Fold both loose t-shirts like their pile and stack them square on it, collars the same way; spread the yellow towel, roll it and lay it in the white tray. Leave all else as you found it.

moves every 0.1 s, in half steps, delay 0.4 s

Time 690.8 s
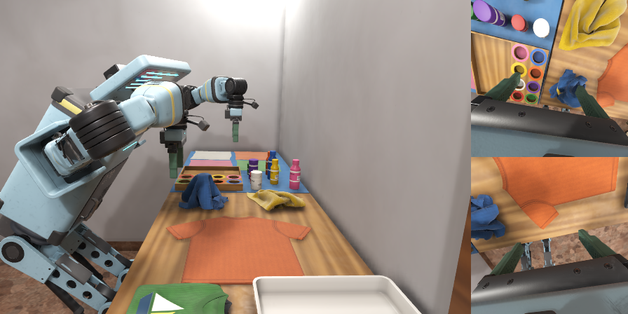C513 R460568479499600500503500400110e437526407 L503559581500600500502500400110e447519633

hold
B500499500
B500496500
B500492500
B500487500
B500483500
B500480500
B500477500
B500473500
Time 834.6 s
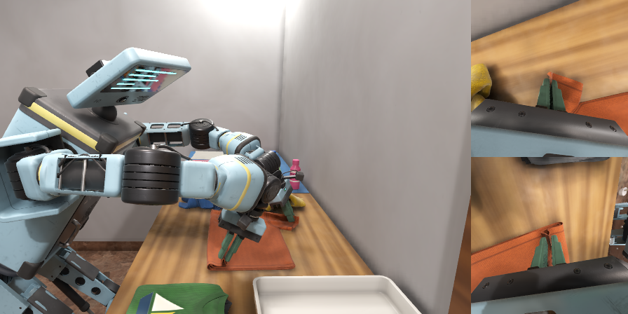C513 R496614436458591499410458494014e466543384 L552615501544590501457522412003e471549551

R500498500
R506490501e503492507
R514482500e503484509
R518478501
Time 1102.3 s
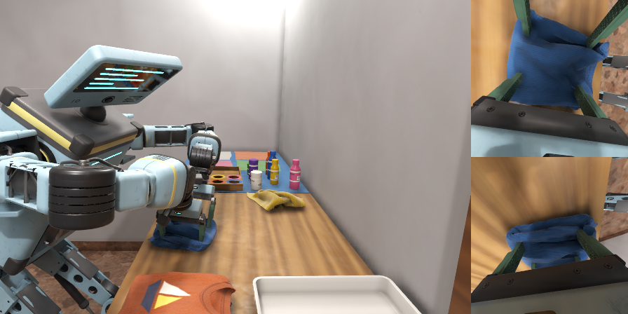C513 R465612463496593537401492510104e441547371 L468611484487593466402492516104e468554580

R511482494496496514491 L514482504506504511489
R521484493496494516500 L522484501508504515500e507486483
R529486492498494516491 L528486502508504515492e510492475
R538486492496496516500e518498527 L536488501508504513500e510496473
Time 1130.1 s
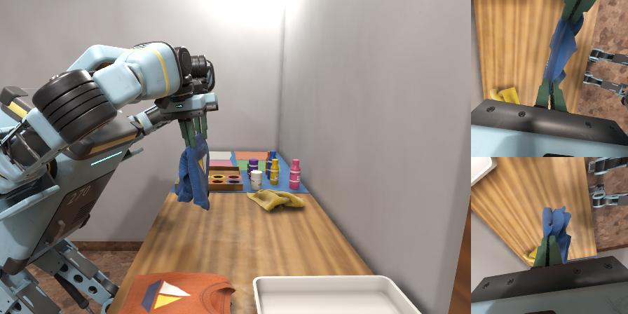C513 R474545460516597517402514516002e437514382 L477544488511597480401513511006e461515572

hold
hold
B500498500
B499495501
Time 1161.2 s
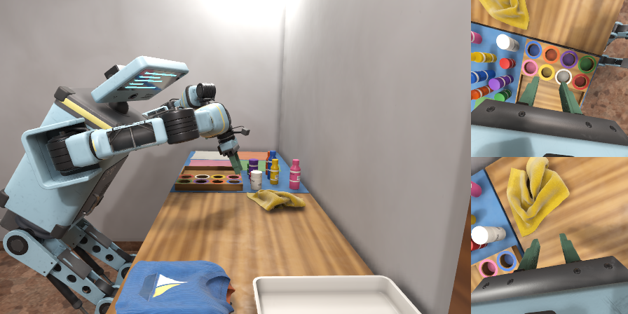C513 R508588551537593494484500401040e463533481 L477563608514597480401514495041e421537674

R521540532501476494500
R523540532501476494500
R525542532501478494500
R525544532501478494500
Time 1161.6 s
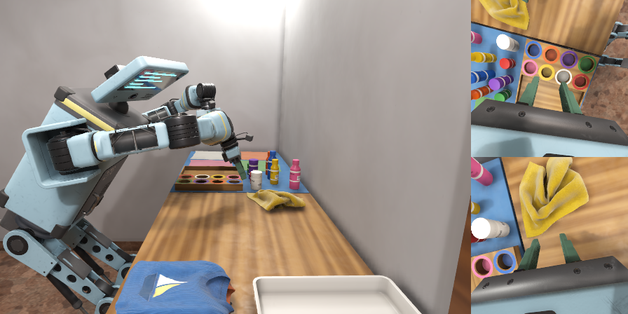C513 R513595557541591501502500400040e463538484 L477563608514597480401514495041e421537674

R524542530501478494500
R513526520501486496500
hold
R500500500
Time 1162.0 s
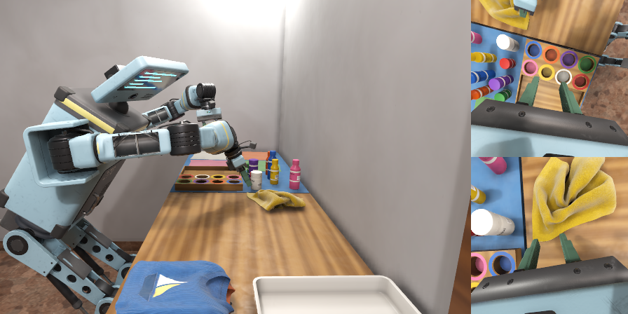C513 R518605564544589509519500402040e464544488 L477563608514597480401514495041e421537674

hold
hold
R504508501
R508516501
R510522503
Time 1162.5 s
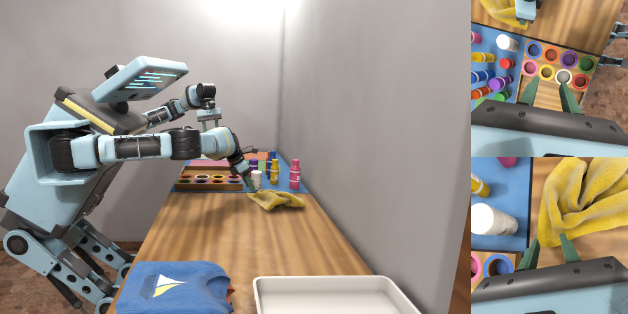C513 R521609568545588513527500404040e464549491 L477563608514597480401514495041e421537674

R512520504
R506512501
hold
R500500500
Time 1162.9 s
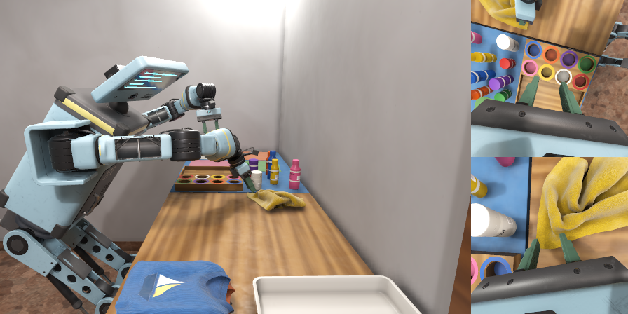C513 R522612568545588513527500404040e464550492 L477563608514597480401514495041e421537674

hold
hold
R500506500
R500512500
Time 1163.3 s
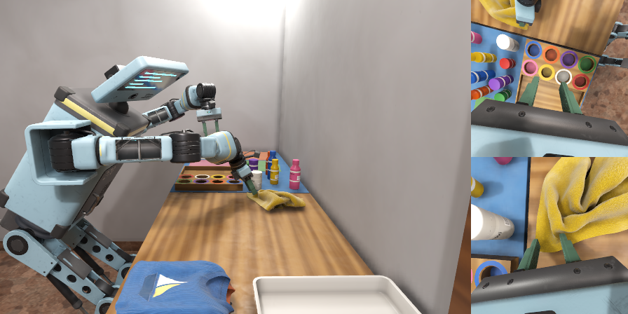C513 R523614568545588513527500404040e464552493 L477563608514597480401514495041e421537674

R500516500
R500516500
R500510500
hold
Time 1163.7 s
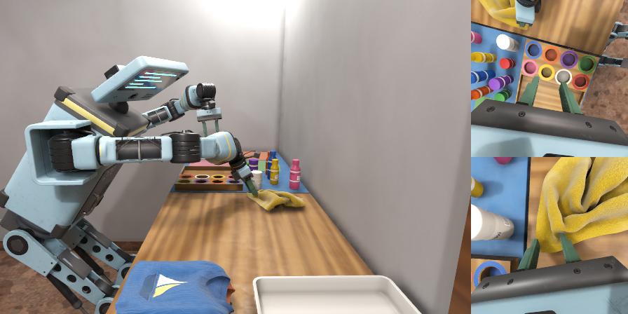C513 R523615568545588513527500404040e464552493 L477563608514597480401514495041e421537674

hold
hold
R500504500
R500506500
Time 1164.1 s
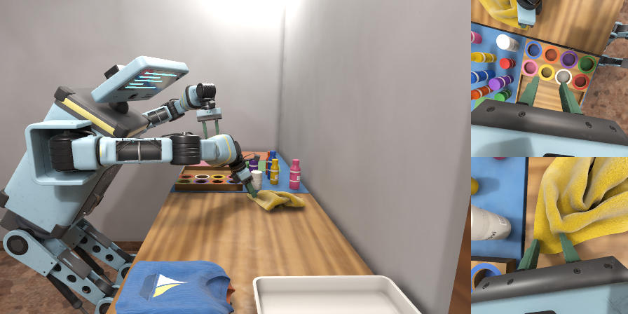C513 R523617568545588513527500404040e463553494 L477563608514597480401514495041e421537674

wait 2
R500504498500500500494
R501504496500500500490
R503504494
R503504494500500500492
R503504492
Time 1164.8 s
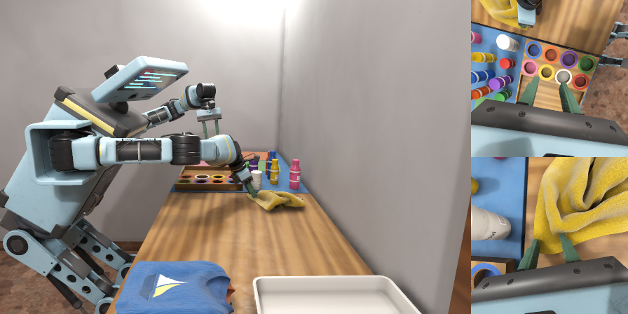C513 R523617568545588513527500404040e463554494 L477563608514597480401514495041e421537674

R501504494500500502494
R501504492
R501506494498500500494
R503504494
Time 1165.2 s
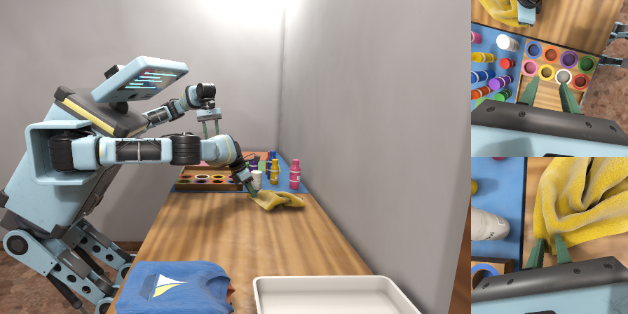C513 R523617568546588513527500404022e464553493 L477563608514597480401514495041e421537674

R503504494500500500496
R503504492
R503504492
R503504492
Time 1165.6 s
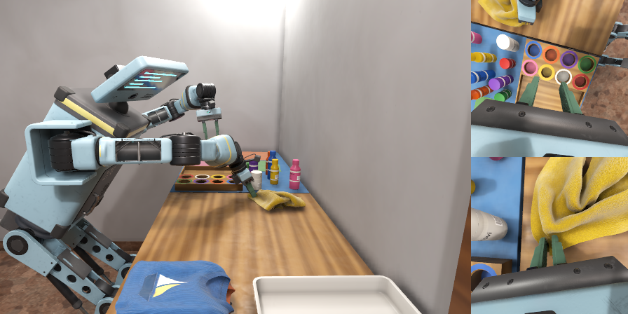C513 R523617566545588513527500404011e464553492 L477563608514597480401514495041e421537674

hold
R501504494
hold
hold
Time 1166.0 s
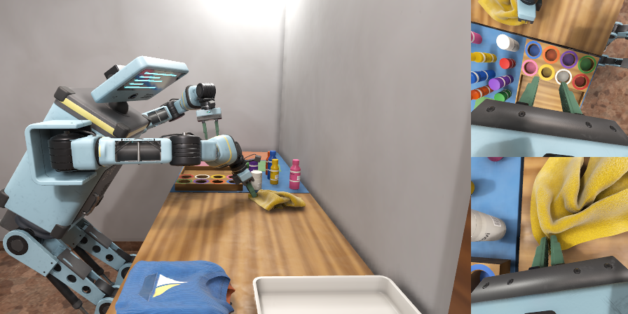C513 R524617565545588513527500404007e464553491 L477563608514597480401514495041e421537674

hold
R493498491498498502500
R485492481497494504500
R481486477499492506500
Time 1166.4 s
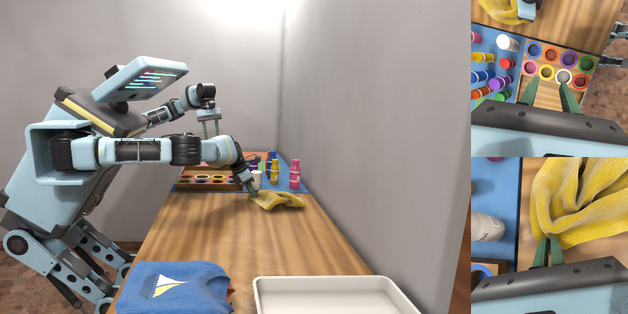C513 R524617565545588513527500404006e464553490 L477563608514597480401514495041e421537674

R479486477499492506500e503478468
R477488478497492504500e501480468
R473490476497492504500
R474492474497490506500
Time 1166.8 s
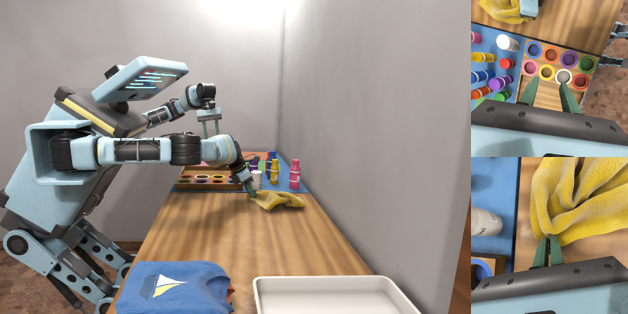C513 R522616562543589514530500405006e464552488 L477563608514597480401514495041e421537674

R472496471497488510500
R470496471495486509500
R468496469495486509500
R464498468497486510500
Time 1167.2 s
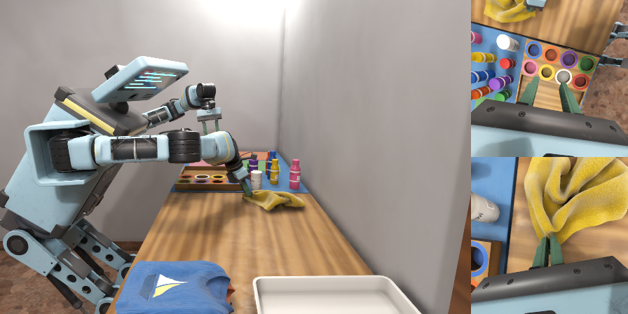C513 R516613557540591515536500407006e465549480 L477563608514597480401514495041e421537674

R465498466497486510500
R465498466495486507500
R463498466495486507500
R463500466495486509500
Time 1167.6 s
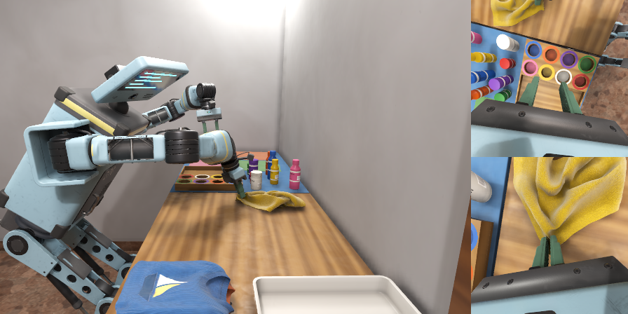C513 R510613551532593516545499411006e465547472 L477563608514597480401514495041e421537674

R465498466495486509500
R464498468495488507500
R464500468495488507500
R465500466495488507500
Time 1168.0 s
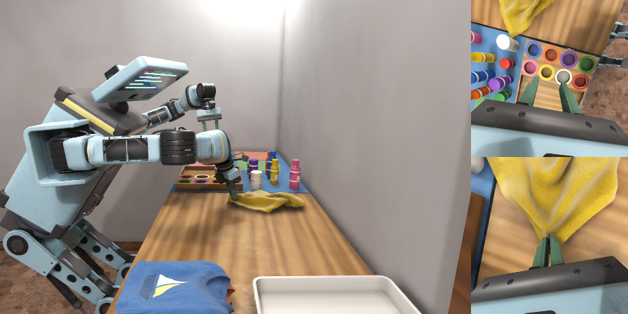C513 R502612543525596515554499416006e463546464 L477563608514597480401514495041e421537674

R465500466495488507500
R465498466493488507500e490490472
R464500468493490507500e490486474
R464500468493490507500
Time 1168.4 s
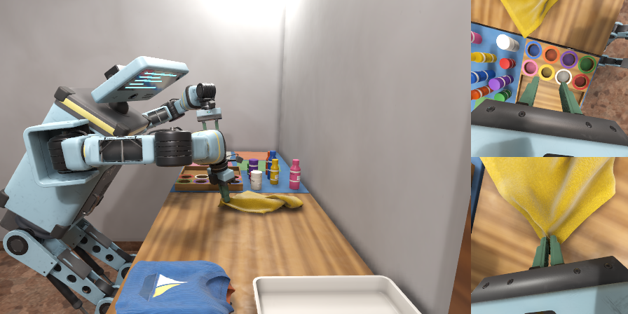C513 R494612536518597514562500422006e462545456 L477563608514597480401514495041e421537674

R464500468493488507500
R465500466495488507500
R463500466495488507500
R463500466493488507500
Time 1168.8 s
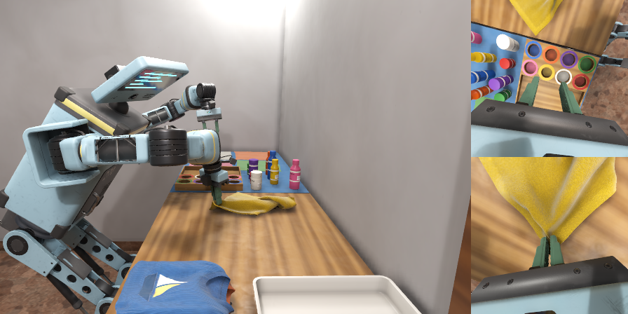C513 R486612529512599511569499427006e460543450 L477563608514597480401514495041e421537674

R466500471493490505500
R478500483497494504500
R493500493
hold
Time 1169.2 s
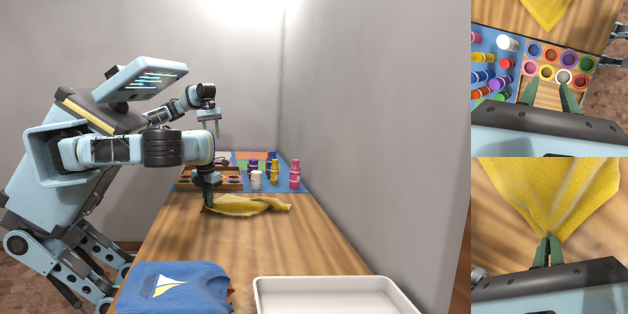C513 R479612521507599507575500434006e457542444 L477563608514597480401514495041e421537674

hold
hold
hold
hold
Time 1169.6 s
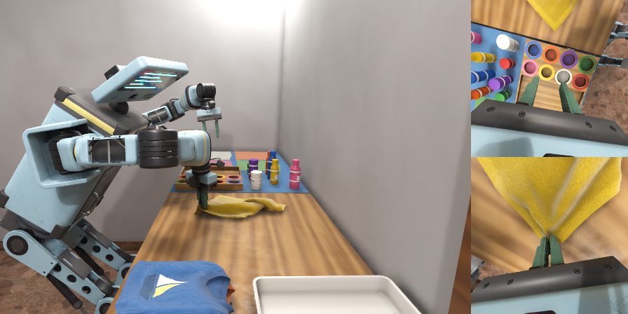C513 R475612518505600506577500437006e456542441 L477563608514597480401514495041e421537674

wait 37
L508514473502512502500
L516528446505522505500
L520536436507524505500
L517536440508524503500e551494457
L515536444508524503500
L515534444505524505500
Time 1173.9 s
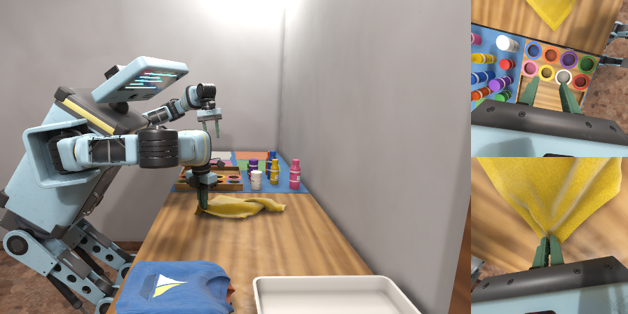C513 R475611518504600506577500437006e456542441 L478564606513597480401513498041e423537673

L516536446505524505500
L516536450508522503500
L513538453508522503500
L513538457505524505500
